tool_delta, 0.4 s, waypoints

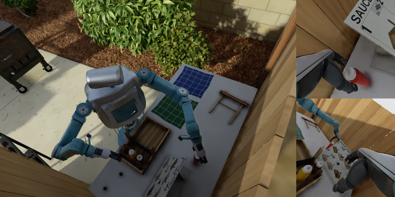R -358 1007 312, 25 97 -6, 94 -26 -22, 81, tips 15 -1 124, 21 95 125, 4 94 125. L 152 1178 355, 0 100 0, -43 0 90, 73, tips 15 -3 124, 21 -91 126, 4 -91 125. Base. Camera 1330, -12 81 58, 99 15 0

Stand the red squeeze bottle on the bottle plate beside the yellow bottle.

R500500500500500500501t500500500i500500500m500500500 L500500540501501501501t500500500i500500500m500500500 B500500500
